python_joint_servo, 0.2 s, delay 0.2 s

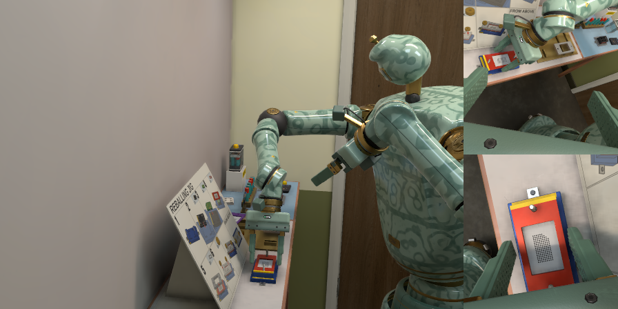R joints 108 15 -111 94 -111 55 -1, 543 37 749, 14 37 -92, 93 -37 -1, 58. L joints 64 65 -16 132 -95 89 -12, 438 181 1025, 24 -76 -60, -79 -52 34, 110. Torso joints 171. Camera 911 1238 1307, -22 -95 -22, -98 22 2
right.servo_j([1.880, 0.270, -1.931, 1.646, -1.931, 0.955, -0.017])
right.gripper.move(0.058)
left.servo_j([1.126, 1.126, -0.272, 2.301, -1.655, 1.556, -0.209])
left.gripper.move(0.110)
torso.move(0.171)

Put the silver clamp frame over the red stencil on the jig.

right.servo_j([1.917, 0.297, -1.917, 1.685, -1.913, 0.981, -0.026])
left.servo_j([1.127, 1.125, -0.272, 2.301, -1.656, 1.556, -0.208])
